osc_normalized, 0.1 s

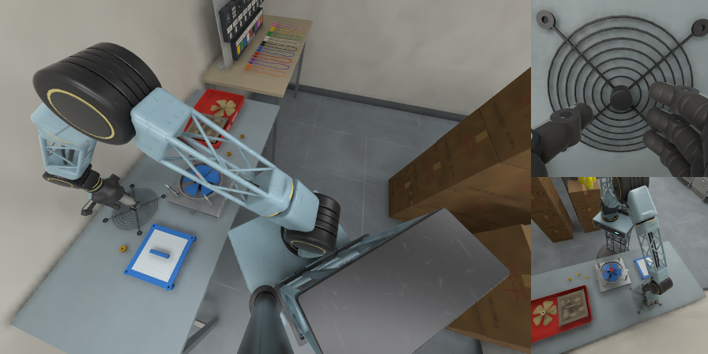R 521 601 62, 2 2 -100, 69 72 3, 58, tips 0 -41 176, 30 39 178, 0 40 178, -30 39 178. Camera -1 175 804, 44 -21 -87, -43 -90 0

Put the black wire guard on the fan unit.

[-0.006, 0.006, -0.045, 0.000, 0.000, 0.000, 0.27, 0.000, 0.007, -0.001, 0.000, -0.007, 0.000, 0.000, -0.015, 0.001, 0.000, -0.013, 0.002]
